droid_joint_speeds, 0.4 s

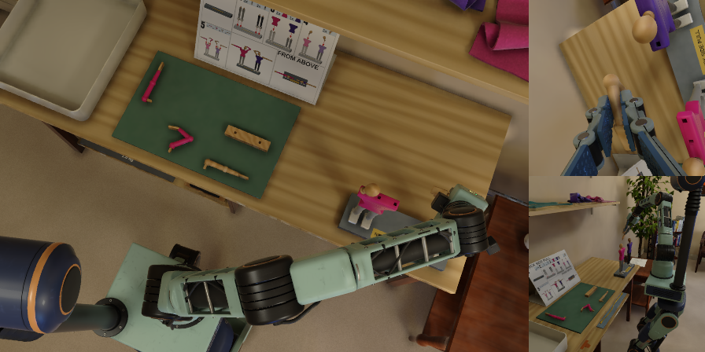R joints 73 29 24 79 10 52 -140, 455 -486 387, 48 -10 -87, -86 13 -49, 11. Torso joints 379. Base. Camera 59 -198 1481, 25 10 -96, 39 -92 0

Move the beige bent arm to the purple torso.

[-0.22, 0.70, -0.26, -1.27, -0.34, 0.52, 0.02, 1.00, 0.000, 0.000, 0.000, 0.000]
